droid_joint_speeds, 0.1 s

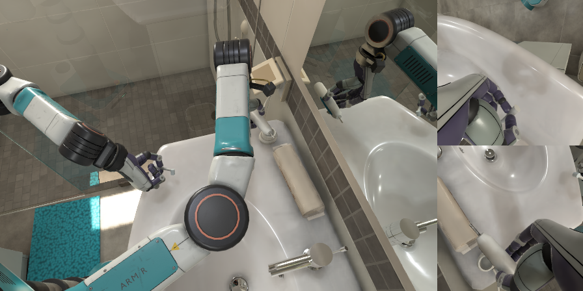R joints 93 30 -79 60 -105 102 51, 668 -278 1027, 58 -36 -73, -72 21 -67, 24, tips 16 27 122, 21 66 123, 4 66 123, -12 63 120, -28 63 108. L joints 81 21 -85 119 58 -65 -74, 443 -129 975, 79 -34 -50, 61 46 65, 0, tips 17 -38 104, 19 -56 103, 7 -33 70, -8 -29 64, -17 -31 57. Torso joints 394. Camera 263 -408 1633, 41 25 -88, 51 -86 -1

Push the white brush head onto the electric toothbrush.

[0.00, -0.08, 0.00, -0.02, 0.00, 0.00, 0.06, 0.90, 0.000, 0.000, 0.000, 0.000, 0.000, 0.000, 0.000, 0.000, 0.000, 0.000, 0.000, 0.000, 0.000, 0.000, 0.000, 0.13, -0.29, -0.13, -0.29, -0.48, 0.08, -0.29, 1.00, 0.000, 0.000, 0.000, 0.000, 0.000, 0.000, 0.000, 0.000, 0.000, 0.000, 0.000, 0.000, 0.000, 0.000, 0.000, 0.000]
